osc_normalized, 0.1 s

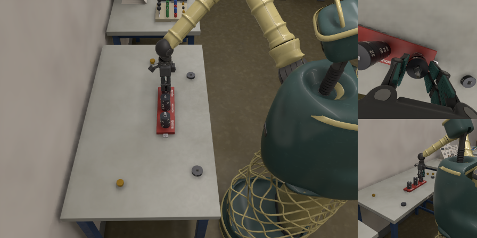R 663 -343 86, 0 0 -100, 11 -99 0, 48. Base. Camera 509 769 1153, 5 -64 -77, -100 -8 1

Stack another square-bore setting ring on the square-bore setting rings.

[0.003, 0.001, -0.023, 0.000, 0.000, 0.000, 0.32, 0.000, 0.000, 0.000]
